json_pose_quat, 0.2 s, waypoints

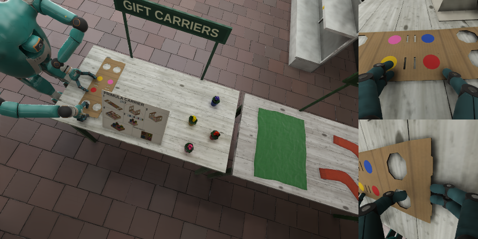R 551 -241 15, -1 44 -90, 2 -90 -44, 41, tips 0 -29 130, 12 29 131, -12 29 131. L 472 -29 21, 76 2 -65, -3 -100 -7, 101, tips 0 60 145, 12 -58 147, -12 -59 147. Base. Camera 1196 -585 1240, 0 39 -92, 95 30 12
{"right": {"position": [0.551, -0.241, 0.015], "rotation": [0.225, -0.974, -0.010, 0.001], "gripper": 0.041, "thumb": [0.000, -0.029, 0.130], "index": [0.012, 0.029, 0.131], "middle": [-0.012, 0.029, 0.131]}, "left": {"position": [0.472, -0.029, 0.021], "rotation": [0.026, -0.908, 0.027, -0.418], "gripper": 0.101, "thumb": [0.000, 0.060, 0.145], "index": [0.012, -0.058, 0.147], "middle": [-0.012, -0.059, 0.147]}, "base": [0.000, 0.000, 0.000]}

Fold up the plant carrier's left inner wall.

{"right": {"position": [0.551, -0.239, 0.023], "rotation": [0.272, -0.962, -0.010, 0.002], "gripper": 0.040, "index": [0.012, 0.028, 0.130], "middle": [-0.012, 0.028, 0.131]}, "left": {"position": [0.472, -0.028, 0.013], "rotation": [0.029, -0.911, 0.031, -0.411], "gripper": 0.105, "thumb": [0.000, 0.065, 0.145], "index": [0.012, -0.059, 0.147], "middle": [-0.012, -0.058, 0.147]}}
